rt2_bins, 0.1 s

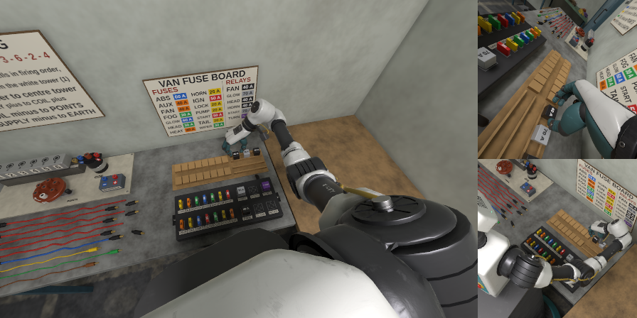R 513 -232 63, 0 0 -100, 21 98 0, 35, tips 15 22 124, 24 71 125, 6 72 125, -10 40 66, -21 39 60. Base. Head -25 55. Camera 57 -35 720, 52 -24 -82, -42 -91 0

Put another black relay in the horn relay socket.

0 128 128 124 128 128 128 163 128 128 128 128 128 128 128 128 128 128 128 128 128 128 128 128 128 128 128 128
